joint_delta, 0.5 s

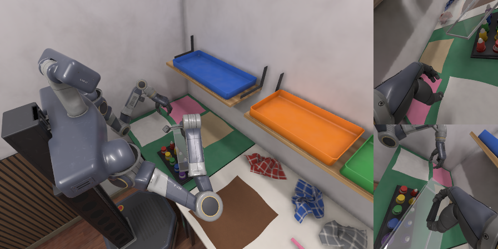R joints 48 70 -68 115 83 -81 -6, 402 -79 204, 0 0 -100, 39 92 0, 58, tips 13 10 124, 23 78 125, 7 89 126, -10 43 56, -22 42 51. L joints 45 30 -26 107 47 -106 -36, 449 249 122, 0 -1 -100, -74 67 0, 34, tips 15 -22 124, 24 -71 126, 6 -71 125, -10 -40 66, -22 -39 59. Torso joints 521. Base. Camera 80 -634 915, 37 62 -69, 82 -56 -6

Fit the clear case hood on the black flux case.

R485501500512559488423485t502524497i498496499m501481496r500500500l500500500 L500500500500500500500499t500500500i500500500m500500500r500500500l501500500 B500500500
